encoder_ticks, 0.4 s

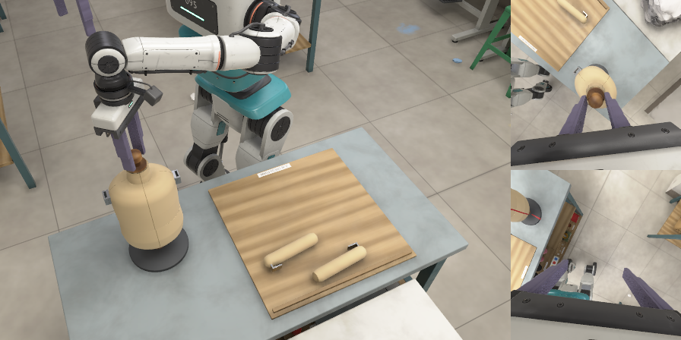R joints 143 31 -113 91 -47 97 -127, 411 -158 428, 0 0 -100, 0 -100 0, 128. L joints 117 34 -104 59 -71 102 145, 563 292 355, 0 0 -100, 87 50 0, 41. Torso joints 379. Base. Camera 865 951 1078, -47 -46 -75, -70 71 0
3669,2404,761,3086,1517,3154,608,128,3384,2433,860,2725,1238,3214,3697,41,379,0,0,2048

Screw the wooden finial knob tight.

3669,2403,761,3085,1517,3154,608,128,3383,2432,861,2720,1237,3215,3683,25,379,0,0,2048
